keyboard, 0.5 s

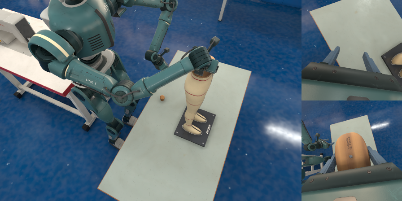R 187 642 573, 26 80 54, 90 0 -44, 88. L 62 1001 889, 53 82 22, 38 0 -92, 72. Base. Camera 1175, -5 84 54, 100 6 0

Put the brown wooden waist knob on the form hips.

R> s1 z21 L> d1 r1
